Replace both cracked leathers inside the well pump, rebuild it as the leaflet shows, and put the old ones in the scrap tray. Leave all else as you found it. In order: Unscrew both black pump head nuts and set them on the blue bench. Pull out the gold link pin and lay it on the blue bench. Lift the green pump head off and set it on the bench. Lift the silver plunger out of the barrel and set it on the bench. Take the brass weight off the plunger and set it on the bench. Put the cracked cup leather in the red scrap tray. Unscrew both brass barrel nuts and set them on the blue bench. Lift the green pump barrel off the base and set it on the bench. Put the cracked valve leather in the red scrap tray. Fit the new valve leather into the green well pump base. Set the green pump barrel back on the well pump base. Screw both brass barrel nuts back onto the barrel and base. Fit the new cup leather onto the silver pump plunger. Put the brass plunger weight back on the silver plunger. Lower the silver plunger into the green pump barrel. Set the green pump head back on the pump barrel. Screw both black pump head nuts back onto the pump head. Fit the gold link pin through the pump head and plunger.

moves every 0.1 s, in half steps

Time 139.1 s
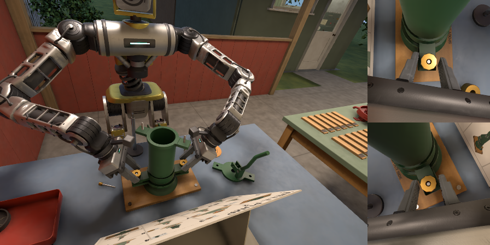C535 R476620344557582502505499400038e378576366 L512620359443582496492500600038e567565431

R504500498502600499500e504588561 L499500503500602500500
R499500494500606500500e528590560 L500500504500606500500
R495500491500606500500 L503500505500604500500e410476411
R496500493500596500462 L503500505499594498462
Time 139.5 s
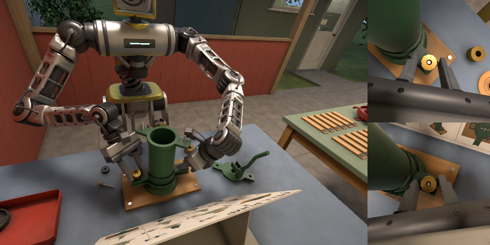C535 R476620343544582463436500424038e382592377 L512620360455582536562500578037e551563412

R498500496500562500500 L503500501499560498500
R499500498498526501500 L502502499499524498500
hold
R500500500500496500500 L499502498497496499500
